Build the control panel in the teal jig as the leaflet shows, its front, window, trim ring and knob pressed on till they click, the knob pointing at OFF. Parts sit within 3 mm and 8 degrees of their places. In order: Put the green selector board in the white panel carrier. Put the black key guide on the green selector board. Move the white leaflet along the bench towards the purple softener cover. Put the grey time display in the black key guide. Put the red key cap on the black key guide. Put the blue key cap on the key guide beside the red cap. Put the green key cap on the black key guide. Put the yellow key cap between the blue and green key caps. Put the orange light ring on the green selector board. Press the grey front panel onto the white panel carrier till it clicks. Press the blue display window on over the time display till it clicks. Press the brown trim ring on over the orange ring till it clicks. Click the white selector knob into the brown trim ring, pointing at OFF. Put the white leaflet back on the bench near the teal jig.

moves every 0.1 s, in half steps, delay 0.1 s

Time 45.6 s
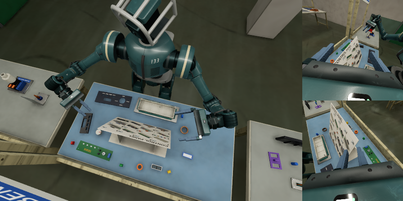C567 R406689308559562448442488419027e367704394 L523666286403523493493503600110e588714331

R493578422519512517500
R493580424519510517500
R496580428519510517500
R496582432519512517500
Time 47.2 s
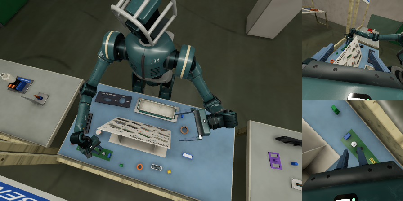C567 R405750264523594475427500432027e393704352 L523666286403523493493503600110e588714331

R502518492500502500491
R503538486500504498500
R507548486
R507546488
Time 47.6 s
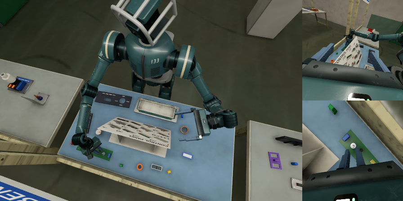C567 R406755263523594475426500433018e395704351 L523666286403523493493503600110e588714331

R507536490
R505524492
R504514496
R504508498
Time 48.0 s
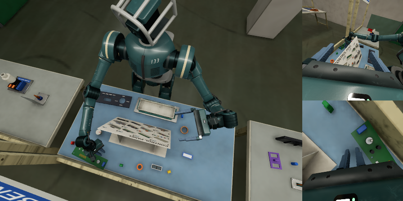C567 R407762261523594475426500433018e399705349 L523666286403523493493503600110e588714331

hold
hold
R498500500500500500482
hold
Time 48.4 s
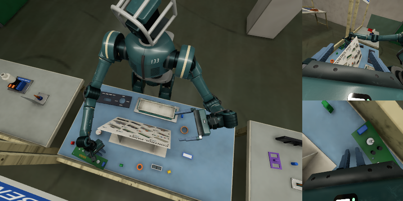C567 R407763261523594474426500433018e400705349 L523666286403523493493503600110e588714331

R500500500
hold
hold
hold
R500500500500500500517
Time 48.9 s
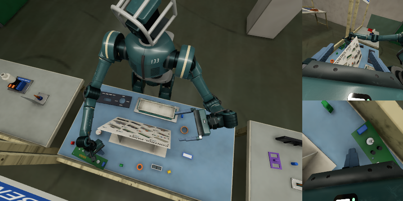C567 R407763261523594474426500433000e400705349 L523666286403523493493503600110e588714331

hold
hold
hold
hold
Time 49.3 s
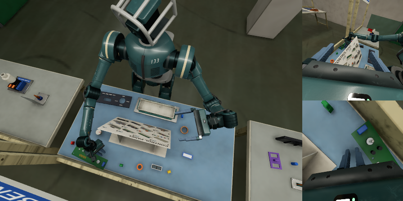C567 R407763261523594474426500433016e400705349 L523666286403523493493503600110e588714331

hold
R498496502
R496486504
R493472508
R489458511
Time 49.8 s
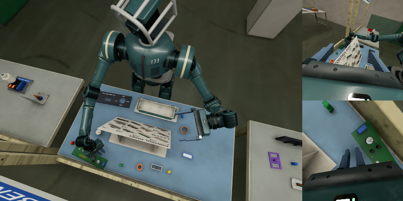C567 R407761261523594474426500433017e399705349 L523666286403523493493503600110e588714331

R487454511
R491460511
R493472508
hold
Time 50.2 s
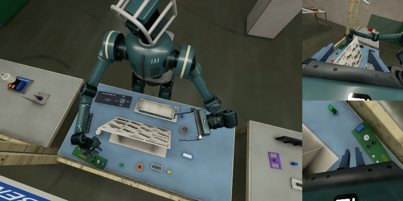C567 R405752264523594474426500433017e394704352 L523666286403523493493503600110e588714331

hold
hold
hold
R498496492498506500510
R493492484496514498500
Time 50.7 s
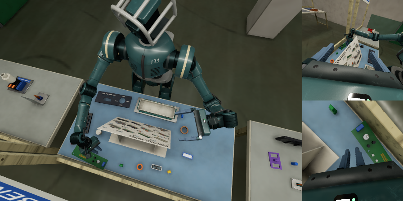C567 R404751264523594474426500433017e393704352 L523666286403523493493503600110e588714331

R491494483494522494500
R491500483492530495500
R493506484492534495500
R493504484490534495500e503522514
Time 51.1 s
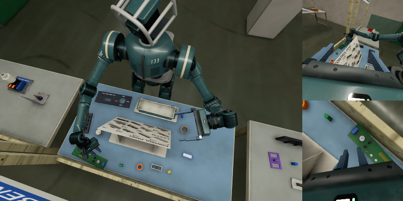C567 R402750261521592467416500445027e393704353 L523666286403523493493503600110e588714331

R491504485488534495500
R493504484488534495500
R491504485490534497500
R491502485490534499500
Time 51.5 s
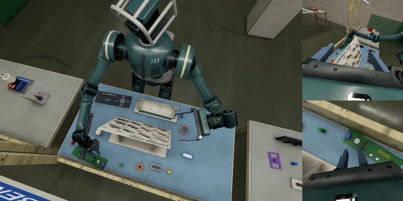C567 R401751257515588456405500468027e393709356 L523666286403523493493503600110e588714331

R491504487490528499500
R495502490492518498500
R498502494496510498500
hold
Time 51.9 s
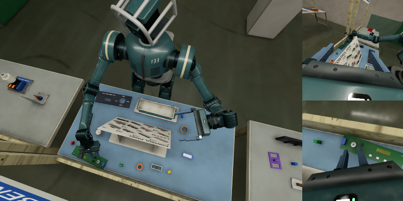C567 R399752255507585448401500487027e394711358 L523666286403523493493503600110e588714331

R500500500
hold
R500502500500500502491
R500516492
R501530484502498502500
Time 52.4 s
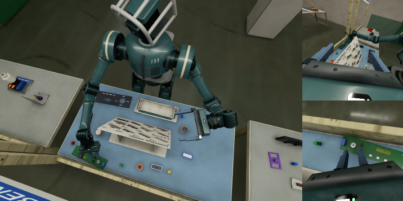C567 R399752254506585447401500489027e394711358 L523666286403523493493503600110e588714331

R501536480
R503534480
R501528482
R503522486
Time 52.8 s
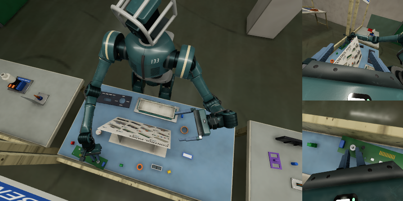C567 R399759251506585448401499488018e398710354 L523666286403523493493503600110e588714331

R502514492
R502508496
hold
R500500498
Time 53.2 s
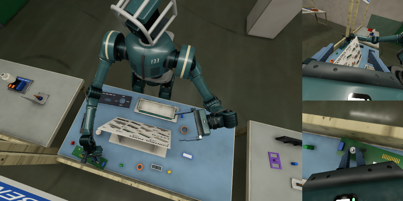C567 R399762248506585448401499488018e401710351 L523666286403523493493503600110e588714331

R500500498500500500482
R500500500
hold
hold
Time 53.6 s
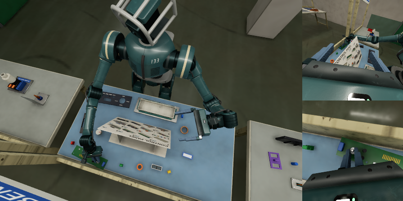C567 R399762248506585448401499488008e401709351 L523666286403523493493503600110e588714331

hold
hold
R498476500
R500448500
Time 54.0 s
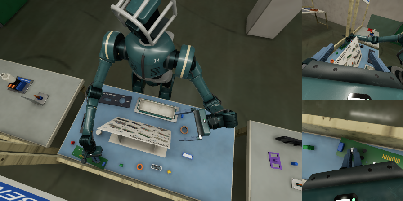C567 R399762248506585448401500488007e401709351 L523666286403523493493503600110e588714331

R504416498
R514402501
R528396502
R544398501e499480488
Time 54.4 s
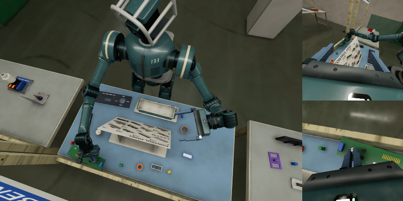C567 R401747248506585448401499488007e397706351 L523666286403523493493503600110e588714331

R556404503500500500500e509482481
R564406502
R566408504
R566408504
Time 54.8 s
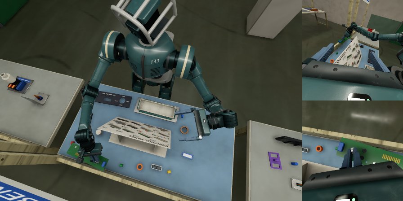C567 R413724249506585448401500488007e398702348 L523666286403523493493503600110e588714331

R564410504500500500500
R564408504
R566408504
R566408504
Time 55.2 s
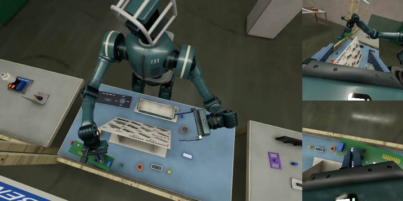C567 R426707250506585448401500488007e402693341 L523666286403523493493503600110e588714331

R564410504
R562410504
R562410504498502502500e537432476
R562412504
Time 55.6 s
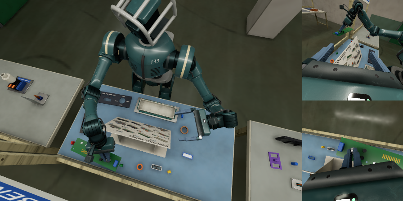C567 R441686250506585448401500488007e410682335 L523666286403523493493503600110e588714331

R552426503
R538448502
R518472501
hold
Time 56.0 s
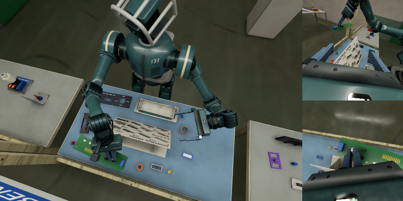C567 R451673251505585448401499489007e417669331 L523666286403523493493503600110e588714331

R500500500
hold
hold
hold
B497502500
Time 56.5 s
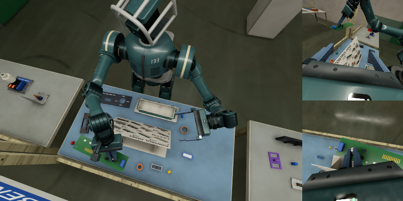C567 R452671251505585448401499489007e418668331 L523666286403523493493503600110e588714331

B488506500
B476512500
B464519500
B454524500
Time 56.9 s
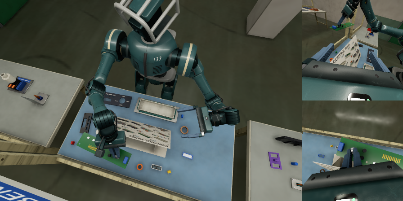C567 R456672256506585448401500489007e422668335 L528666291403523493493503600110e592714335

B447528500
B445529501
B445529501
B449527500
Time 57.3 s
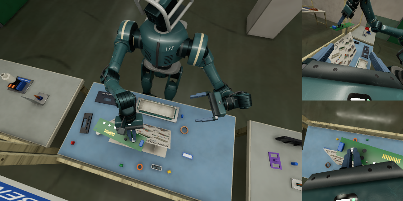C567 R474671274506585448401499488007e438668352 L546666309403523493493503600110e608714353

B455524500
B465519500
B477512500
B490505500
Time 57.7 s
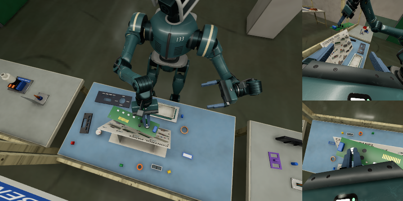C567 R488671288505585447401499488007e454668368 L559666323403523492493503600110e624714369

hold
hold
hold
hold
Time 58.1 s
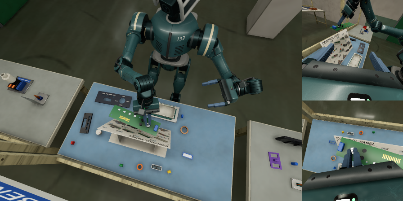C567 R489672289506585448401499488007e455668370 L560666325403523493493503600110e625714371

hold
hold
R509522513e484516505
R520546531500498500500e472534508
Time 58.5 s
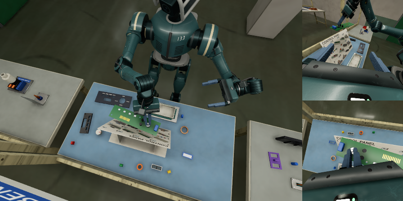C567 R489672290506585448401499488007e455668370 L561666325403523493493503600110e625714371

R527570546500496500500e471560512
R531582554500496500500e475572516
R536588558500496500500e477572519
R538588558502494500500e471554522
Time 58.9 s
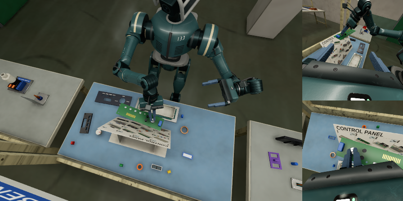C567 R495687300506585447401499486007e450680373 L561666325403523493493503600110e625714371

R538588558502494500500e475548522
R536590558502494500500e481552523
R538590558e490562527
R536588558500496500500
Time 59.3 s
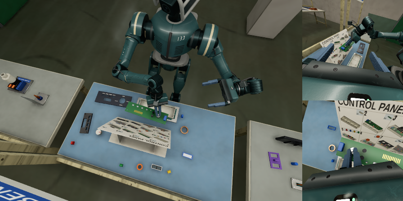C567 R503706312509585448402499482007e445692377 L561666325403523493493503600110e625714371

R538588560500494500500
R536588558500494500500
R536588558500496500500
R538588558500496500500
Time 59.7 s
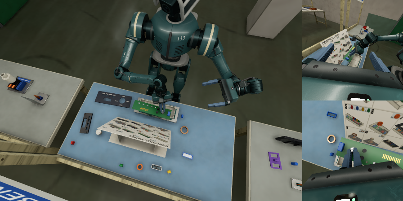C567 R511725325510585448402499479007e444704383 L561666325403523493493503600110e625714371

R536588556500496500500
R531586550500496498500
R522574535
R511556517
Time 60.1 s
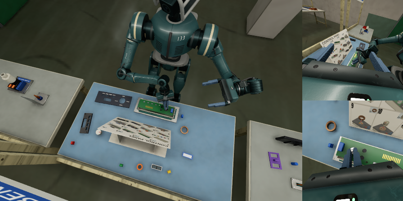C567 R518744336512585449403500476007e445714390 L561666325403523493493503600110e625714371

R502530506
R500510502
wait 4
R500498498
hold
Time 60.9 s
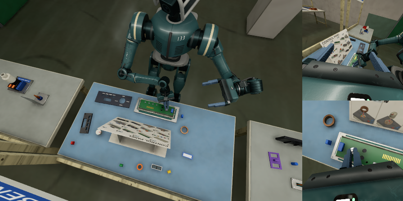C567 R519750337512585449403500476007e446717393 L561666325403523493493503600110e625714371

hold
hold
R500502500
R500506500
R500510502
